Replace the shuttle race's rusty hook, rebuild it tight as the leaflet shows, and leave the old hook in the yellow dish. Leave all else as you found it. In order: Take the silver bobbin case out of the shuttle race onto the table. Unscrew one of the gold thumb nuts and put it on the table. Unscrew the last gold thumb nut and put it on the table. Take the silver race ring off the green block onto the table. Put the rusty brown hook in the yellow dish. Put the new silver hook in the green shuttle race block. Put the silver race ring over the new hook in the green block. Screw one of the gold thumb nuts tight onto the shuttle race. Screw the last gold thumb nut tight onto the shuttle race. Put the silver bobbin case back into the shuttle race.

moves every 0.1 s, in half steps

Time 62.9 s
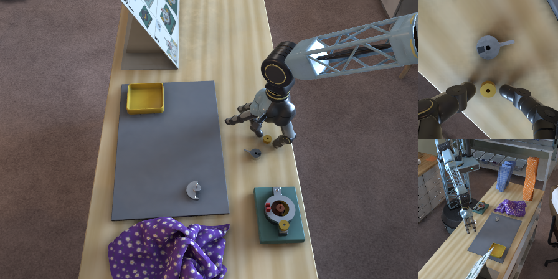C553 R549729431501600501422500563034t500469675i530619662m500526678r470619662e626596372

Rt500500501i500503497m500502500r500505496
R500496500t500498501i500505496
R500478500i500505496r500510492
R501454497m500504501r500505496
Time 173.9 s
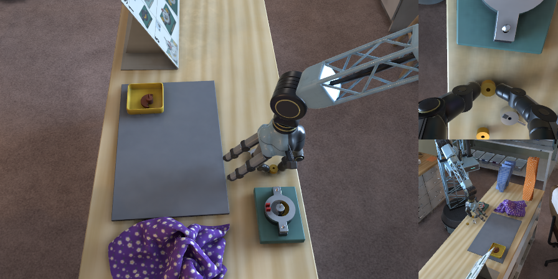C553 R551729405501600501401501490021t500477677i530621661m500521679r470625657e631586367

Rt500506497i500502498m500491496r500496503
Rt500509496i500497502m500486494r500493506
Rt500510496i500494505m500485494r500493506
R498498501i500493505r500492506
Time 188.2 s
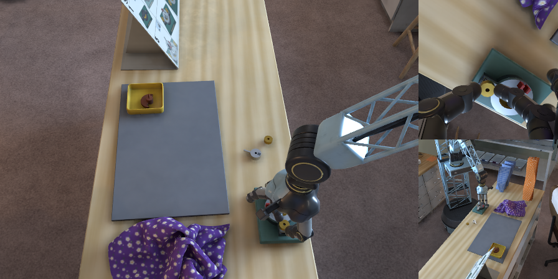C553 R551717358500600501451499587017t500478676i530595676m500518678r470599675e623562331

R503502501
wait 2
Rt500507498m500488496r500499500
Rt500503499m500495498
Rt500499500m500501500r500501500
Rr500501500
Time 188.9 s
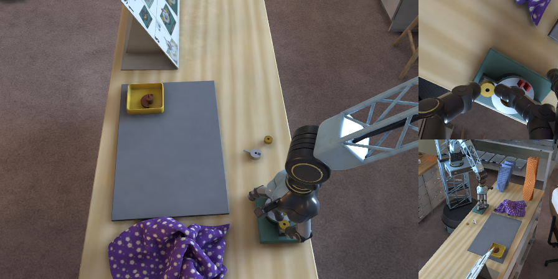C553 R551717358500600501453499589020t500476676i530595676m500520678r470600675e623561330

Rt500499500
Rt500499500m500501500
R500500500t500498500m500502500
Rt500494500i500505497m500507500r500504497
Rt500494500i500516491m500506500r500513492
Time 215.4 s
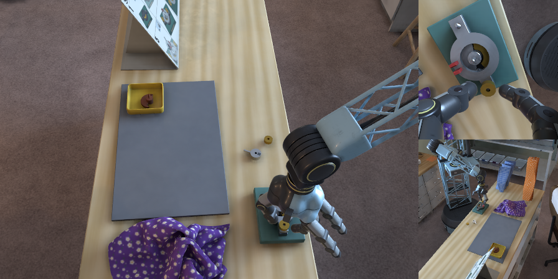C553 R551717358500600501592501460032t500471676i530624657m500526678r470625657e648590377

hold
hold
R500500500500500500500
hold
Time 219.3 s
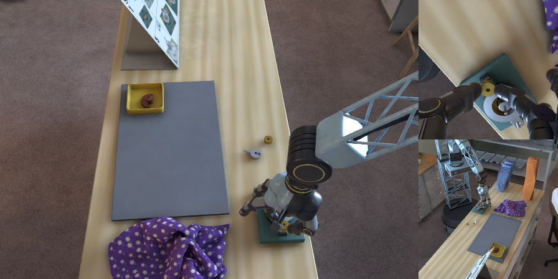C553 R551718358500600500425500566017t500478676i530594676m500519677r470594676e626563336

R501502502500570500500
R501500502502544499500
R502502503502518499500
R503502501
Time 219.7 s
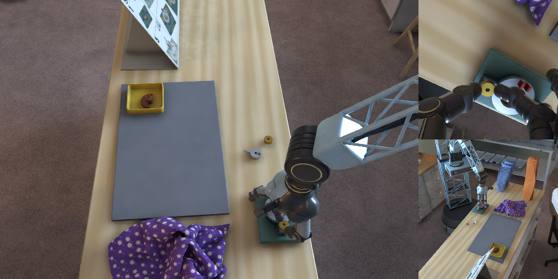C553 R551717358500600501453500588017t500478676i530594676m500519677r470594676e623562331

hold
Rm500489496
Rt500504499m500494498
Rt500499500m500499500
Rm500501500
Rt500499500
Rt500499500m500501500
Rt500499500m500502500
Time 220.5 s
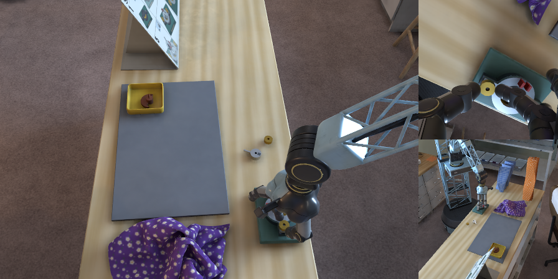C553 R551718358500600501453499588021t500476676i530594676m500521678r470594676e623562331

Rt500495500i500504498m500505500r500504498
R500500500t500494500i500516492m500506500r500515492
Rt500496499i500520489r500517491
Ri500519488r500521487
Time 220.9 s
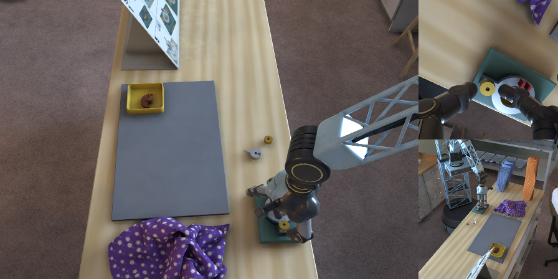C553 R551718358500600501453499588031t500471676i530607670m500526678r470606670e623562331

Ri500515489r500517488
Ri500511491r500513490
R500500500500486500500i500508494
R500500500500464500500
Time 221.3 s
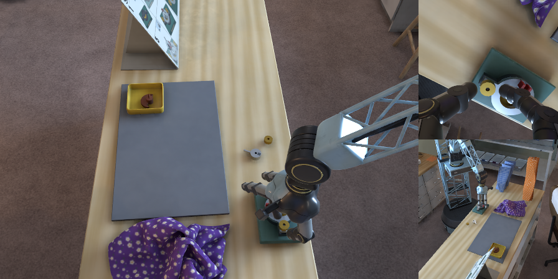C553 R551718358500600501450499586032t500471675i530622659m500527678r470623658e623562331

R500500500500438500500i500502498
R500500500500416500500r500501499e524510539
R500500500500406500500
R501500502500404500500i500505496
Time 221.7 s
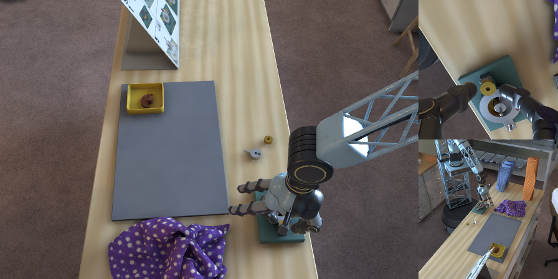C553 R551718358500600501407500536032t500471675i530620661m500527678r470624657e627564339

R500500500500402500500i500505496
R500500500500402500500
R500500500499404498500
R500500500499404498500e526524550
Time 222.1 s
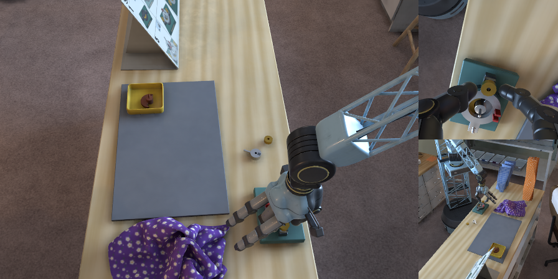C553 R551718358500600501407501463032t500471675i530625657m500527678r470624657e632567347

R500500500500402500500
R502500499498404501500
R500500500500406500500
R500500500500408500500
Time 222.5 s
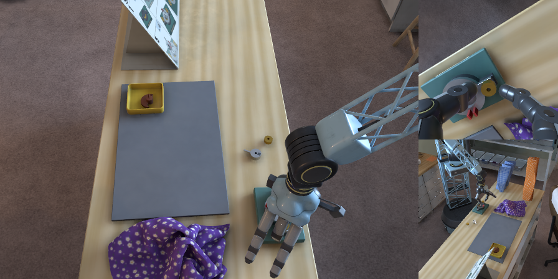C553 R551718358500600501456501410032t500471675i530625657m500527678r470624657e638572357

R500500500500408500500e524530546
R500500500500408500500
R501502502500408500500
R500500500500408500500
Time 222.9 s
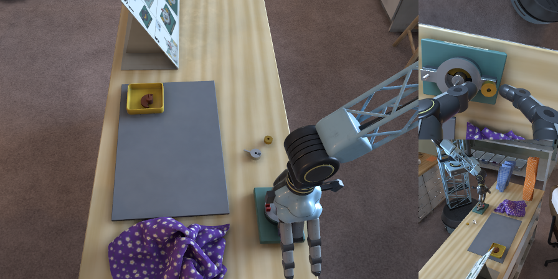C553 R551718358500600501516501401032t500471675i530625657m500527678r470624657e643579366

R500500500500408500500
R500500500500410500500e520538539
R502500499500420500500
R500502500500434500500
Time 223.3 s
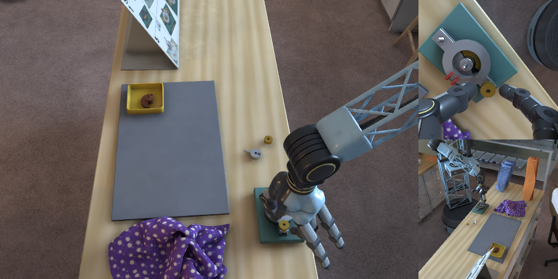C553 R551718358500600501578501438032t500471675i530625657m500527678r470624657e647586374

R499500498500456500500
R500500500500482500500
hold
hold
hold
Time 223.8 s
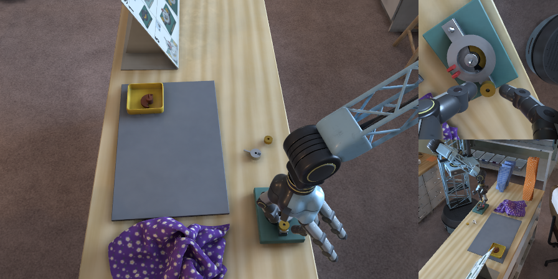C553 R551718358500600501586501449032t500471675i530625657m500527678r470624657e648588376

Rt500502500m500497500
R500500500t500504500m500496500
Rm500496500
Rt500504500m500496500
Rt500503500m500496500
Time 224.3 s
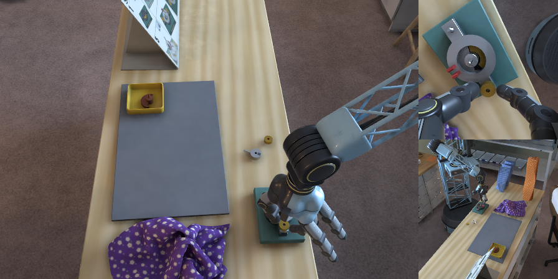C553 R551718358500600501586501449023t500475675i530625657m500522678r470624657e648588376

Rt500503500m500496500
Rt500503500m500496500
Rt500501500i500499500m500496499
Rt500506498i500496503m500489496r500494505
Rt500511496i500493506m500481492r500493506
Rt500512495i500492506m500480491r500493506
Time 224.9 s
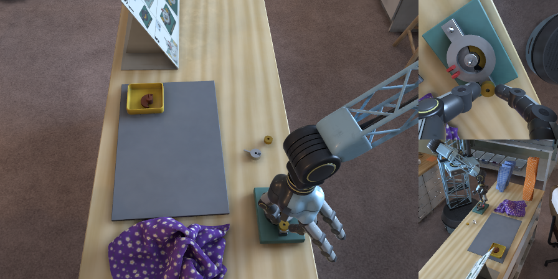C553 R551718358500600501586501449020t500477675i530622659m500520678r470622659e648588376

Rt500513496i500492506m500479492r500492506
Rt500513496i500492506r500492506
Ri500492505m500479492r500492506
R500500500500510500500t500513495i500492505m500479491r500492505
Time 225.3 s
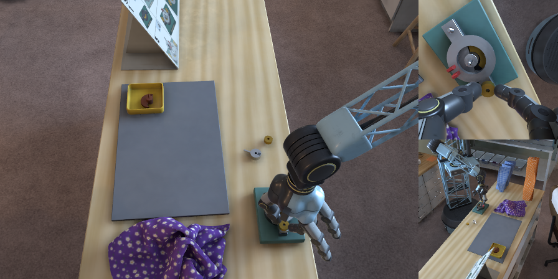C553 R551718358500600501586501449017t500478675i530613666m500519677r470613666e648588376

R500502500500530500500i500492505m500478491r500492505
R499502498500554500500i500492505r500492505e490484483
R499500498500574500500i500492505r500492505
R499500498500586500500i500491504r500493504
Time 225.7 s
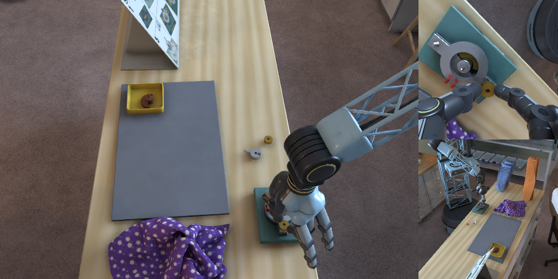C553 R551718358500600501561501421017t500478675i530602673m500519677r470603673e646584372

R497502499500590500500e479468466
R498502501500590500500i500495502r500498501
R498502501500592500500
R498500501500592500500
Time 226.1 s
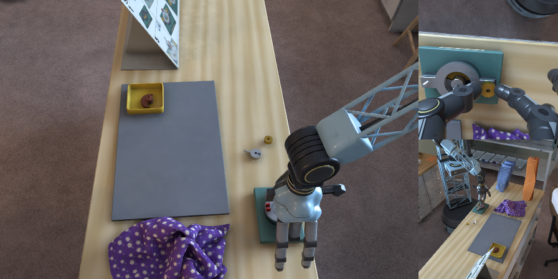C553 R551718358500600501505501400017t500479675i530596675m500519678r470598675e641577363

R498502501500592500500e479476463
R499502503500592500500
R498502504500594500500
R498502504500596500500
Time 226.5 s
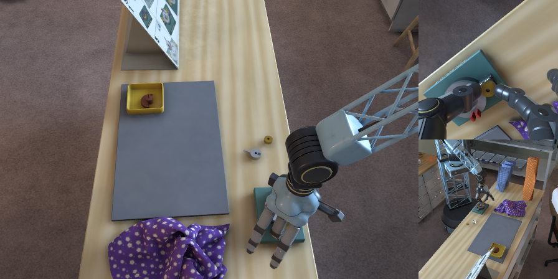C553 R551718358500600501439501421017t500479675i530595676m500519678r470598675e636571355

R499502503500596500500
R499502503500596500500e478482462
R500502504500598500500
R500502504500598500500
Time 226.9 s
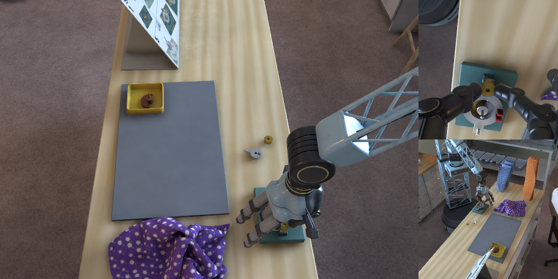C553 R551718357500600501402500482017t500479675i530595676m500519678r470598675e631566346

R500502504500596500500
R502502503500596500500
R502504503500598500500e478488464
R503506501500594500500t500508498i500502500m500488496r500500499
